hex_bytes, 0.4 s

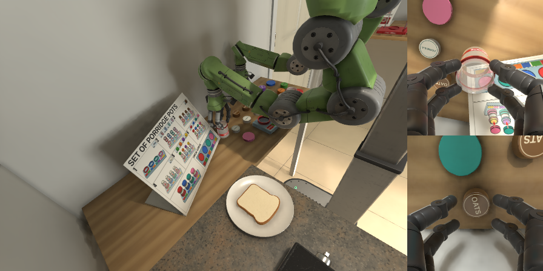R 128 622 1035, 0 100 0, -71 0 -70, 44, tips 19 -30 146, 18 30 147, -18 30 147, -18 -30 146. L -15 543 667, 4 100 -4, -53 -1 -85, 34, tips 19 25 146, 18 -25 146, -18 -26 146, -18 26 146. Base. Camera 673, -12 67 74, 98 17 0

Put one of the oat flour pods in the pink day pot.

800800800800800800A8C8008008008008008008008008008008008008E93677FA8056C2933D798008008008007F18068007F380D80081080B800800800
